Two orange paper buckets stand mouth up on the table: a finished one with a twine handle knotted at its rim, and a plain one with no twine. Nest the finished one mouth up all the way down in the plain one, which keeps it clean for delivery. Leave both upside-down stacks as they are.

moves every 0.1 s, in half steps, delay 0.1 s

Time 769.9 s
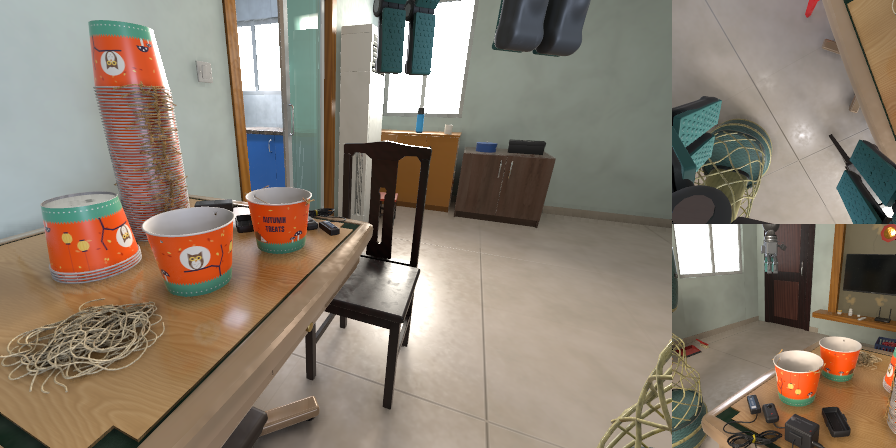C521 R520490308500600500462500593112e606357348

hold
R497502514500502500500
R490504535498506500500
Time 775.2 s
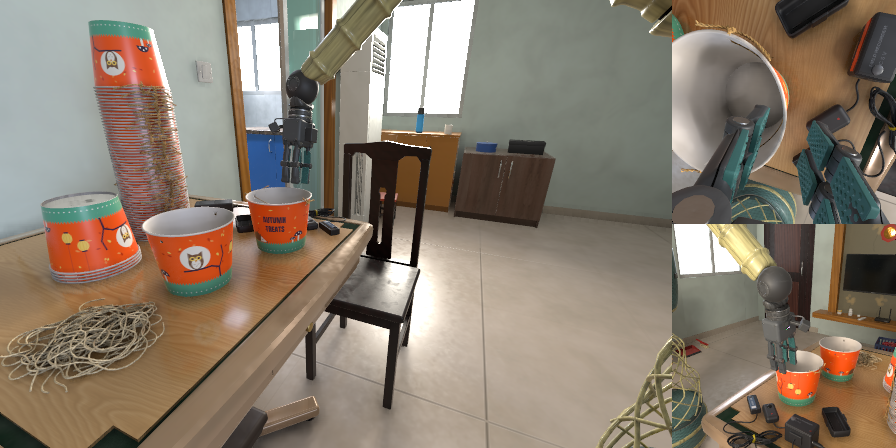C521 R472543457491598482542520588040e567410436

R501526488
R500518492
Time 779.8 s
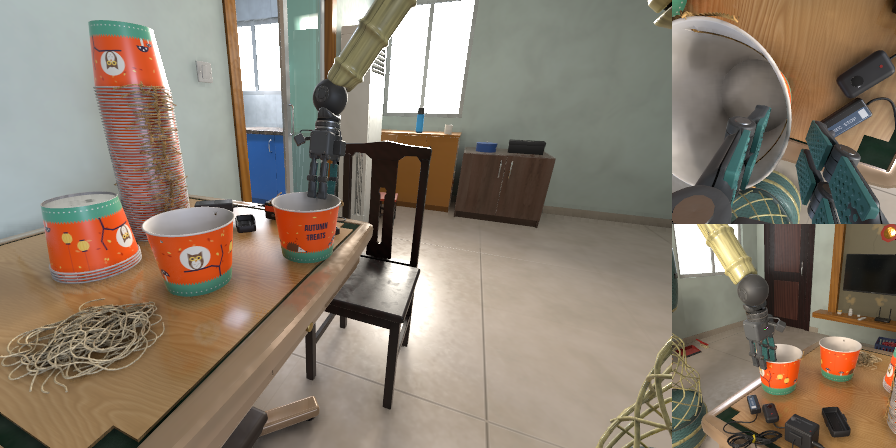C521 R490548443491598482542520589037e572399433

hold
hold
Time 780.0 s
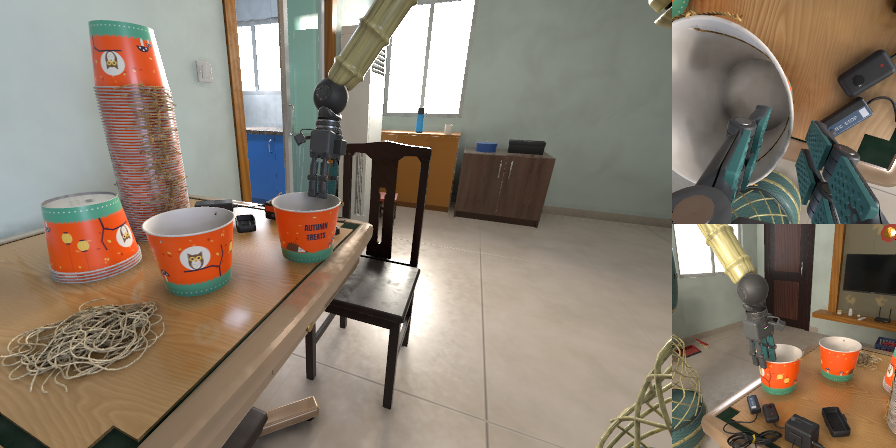C521 R491547442491598482542520589037e572399433

hold
hold
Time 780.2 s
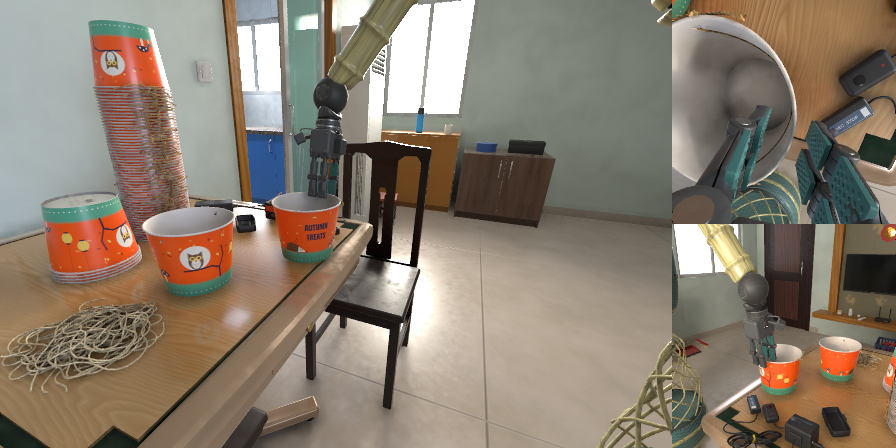C521 R491547442491598482542520589037e572399433

hold
hold
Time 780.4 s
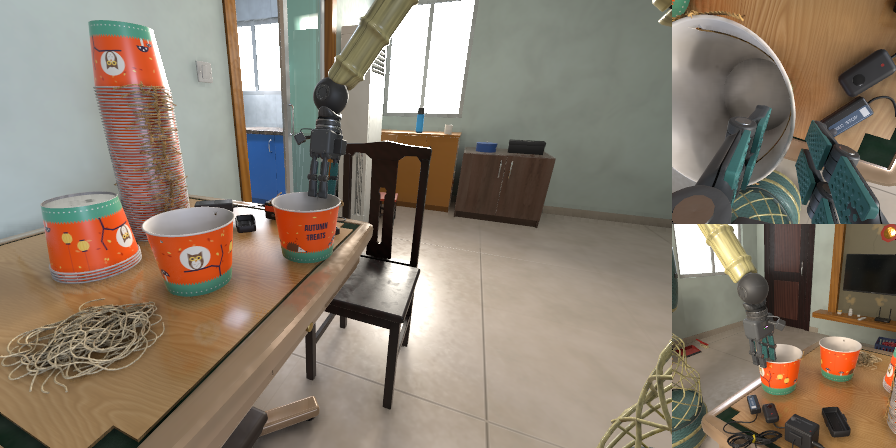C521 R491547442491598482542520589037e572400433

hold
R502498499
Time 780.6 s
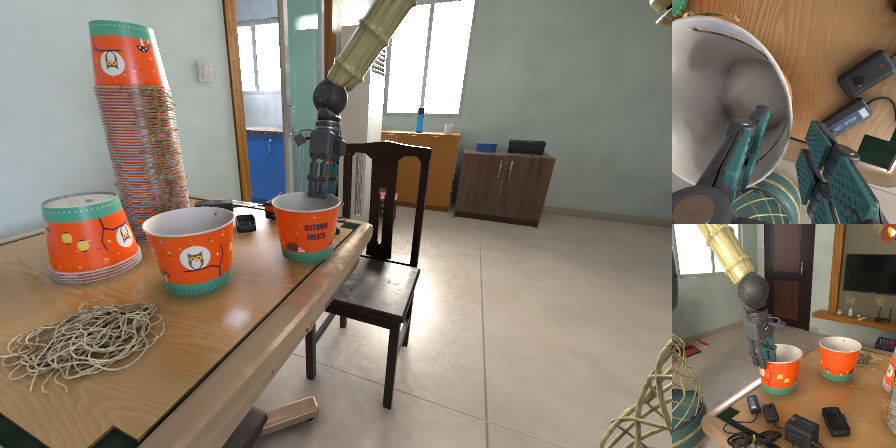C521 R490548443491598482542520589037e572400434

hold
hold
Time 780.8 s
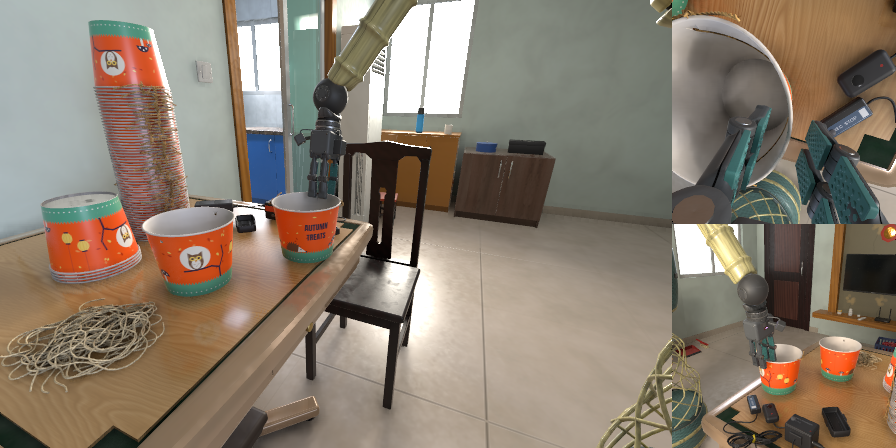C521 R491548443491598482542520589037e572400434

hold
R500500500
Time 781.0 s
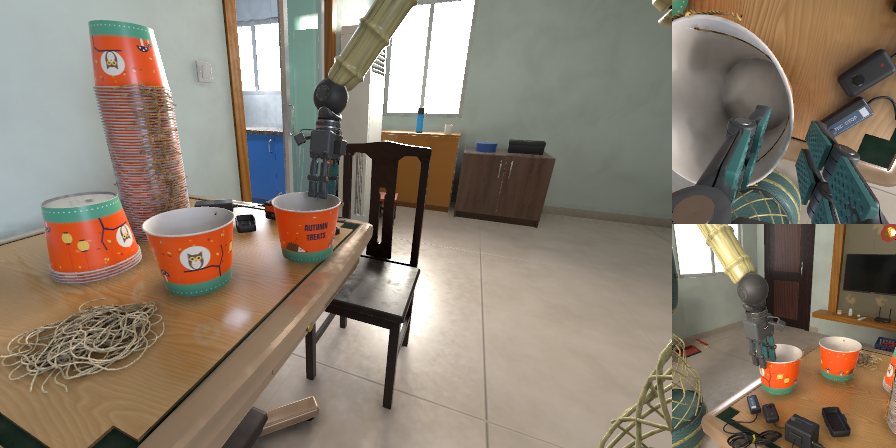C521 R491547442491598482542520589037e572400434

R500500498500500500469
hold
